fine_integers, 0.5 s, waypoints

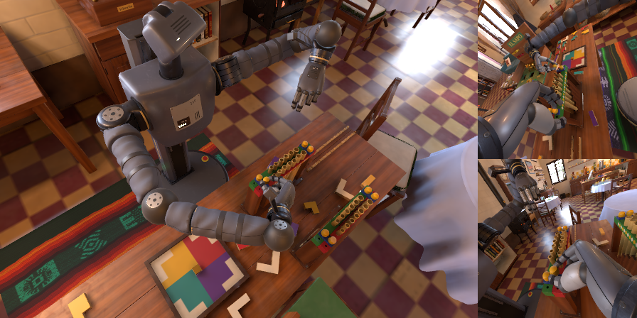R 507 33 1033, -79 14 -59, 16 99 2, 6, tips 15 30 125, 15 60 126, 6 44 67, -10 41 60, -21 41 54. L 380 280 1121, 2 -2 -100, -49 87 -2, 25, tips 15 -27 125, 24 -67 125, 6 -67 126, -10 -40 66, -22 -38 59. Base. Camera 685 -312 1730, -36 40 -84, 65 75 8
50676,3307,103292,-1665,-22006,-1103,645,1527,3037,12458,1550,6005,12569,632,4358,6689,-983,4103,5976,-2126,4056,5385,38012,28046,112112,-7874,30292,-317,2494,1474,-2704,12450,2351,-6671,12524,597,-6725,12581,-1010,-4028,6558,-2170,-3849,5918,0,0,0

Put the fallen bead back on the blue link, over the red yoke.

50674,3280,102453,-1216,-21301,-1078,0,1602,3577,12342,1600,5529,12438,623,4345,6717,-998,4078,5961,-2080,4056,5376,37983,28046,112110,-7872,30293,-323,2497,1467,-2733,12450,2349,-6681,12574,594,-6761,12580,-1016,-4079,6504,-2129,-3851,5912,-3,0,-4
